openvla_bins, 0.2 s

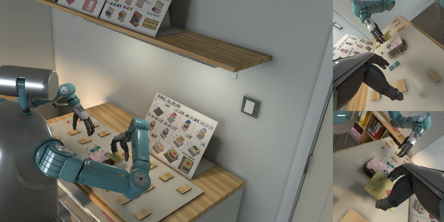R -219 206 1626, -8 89 45, -71 -37 60, 73, tips 15 2 124, 21 89 125, 4 90 125. L -436 101 1780, -7 89 44, -88 -27 40, 88, tips 15 5 125, 22 -99 125, 4 -98 126. Base. Camera 1005, 8 -89 -44

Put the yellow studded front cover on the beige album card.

93 119 136 128 129 128 155 128 128 128 128 128 128 128 128 128 128 128 128 128 128 128 234 128 128 128 128 128 128 128 128 128 128 128 128
